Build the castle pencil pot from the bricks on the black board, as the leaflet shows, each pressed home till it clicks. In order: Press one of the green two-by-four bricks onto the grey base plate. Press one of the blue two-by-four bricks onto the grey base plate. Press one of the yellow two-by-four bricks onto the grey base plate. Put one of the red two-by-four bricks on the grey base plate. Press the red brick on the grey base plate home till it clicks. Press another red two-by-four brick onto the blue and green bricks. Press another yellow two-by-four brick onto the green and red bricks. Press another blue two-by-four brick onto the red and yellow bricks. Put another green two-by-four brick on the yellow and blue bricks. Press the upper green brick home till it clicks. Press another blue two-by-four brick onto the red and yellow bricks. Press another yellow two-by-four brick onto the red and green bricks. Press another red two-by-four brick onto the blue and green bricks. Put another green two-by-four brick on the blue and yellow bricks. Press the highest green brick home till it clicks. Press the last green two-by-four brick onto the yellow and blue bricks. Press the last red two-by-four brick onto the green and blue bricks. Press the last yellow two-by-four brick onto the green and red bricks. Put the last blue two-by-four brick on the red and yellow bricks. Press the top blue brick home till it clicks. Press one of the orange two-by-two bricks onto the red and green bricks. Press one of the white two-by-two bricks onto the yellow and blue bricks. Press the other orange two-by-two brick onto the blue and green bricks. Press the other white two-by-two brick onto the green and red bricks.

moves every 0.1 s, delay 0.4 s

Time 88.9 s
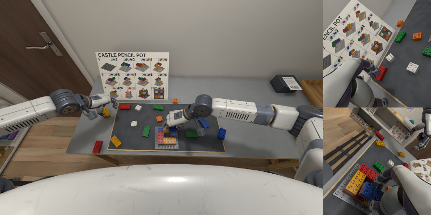C558 R512651315500600499400500499026t516526624i524567625m507567625r490542556l478542551e611584291 L429637334500600500445500417054t515488625i524419626m507418625r490460566l479461559e359564260 E499558

R499506501499500501500
R499510501
R499512500
R500511498
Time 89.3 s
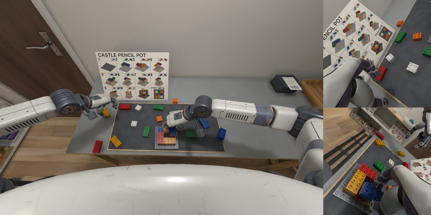C558 R511651315500600500400500500026t516526624i524567625m507567625r490542556l478542551e611585291 L429637335500600500445500417054t515488625i524419626m507418625r490460566l479461559e359564260 E499558

R500508497
R500505498
R500504499
R500504499499500500500
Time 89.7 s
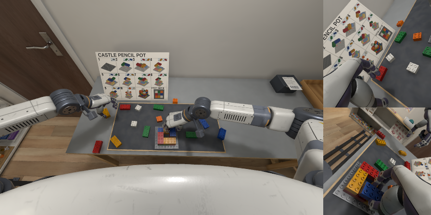C558 R511655315499600499400499500026t516526624i524567625m507567625r490542556l478542551e610586291 L429637334500600500445500417054t515488625i524419626m507418625r490460566l479461559e359564260 E499558

R500504499
hold
R500501500
hold
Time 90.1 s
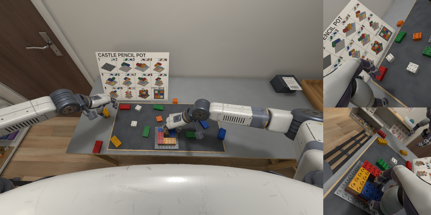C558 R511657314499600499400499500026t516526624i524567625m507567625r490542556l478542551e609587290 L429637334500600500445500417054t515488625i524419626m507418625r490460566l479461559e359564260 E499558

hold
R500505500t503532488i498482494m499485494r500501500
R500509500t504540483i497478492m499481492
R500512499t504541482i497477492m499480492
R501515500t505541481i497478492
R501516500t505542480
